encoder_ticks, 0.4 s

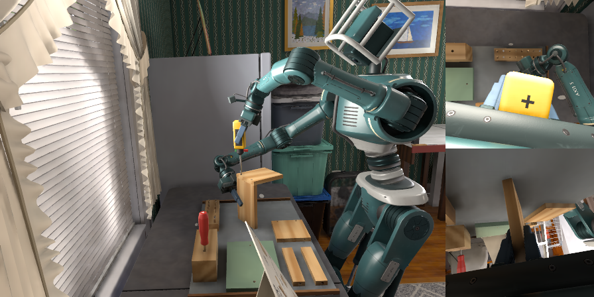R joints 51 19 -57 43 -75 90 -108, 484 -93 834, -40 71 -59, -87 -49 0, 15. L joints 117 -1 -110 85 96 -65 72, 491 -100 1095, 40 -10 -91, -25 -97 0, 42. Torso joints 445. Base. Camera 555 1122 1351, 0 -97 -23, -100 1 -4
2633,2267,1403,2542,1194,3075,814,15,3380,2031,800,3016,3136,1312,2867,42,445,0,0,2048

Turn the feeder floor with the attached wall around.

2635,2394,1396,2858,1163,3078,892,0,3411,2063,805,3015,3171,1290,2842,32,444,0,0,2048
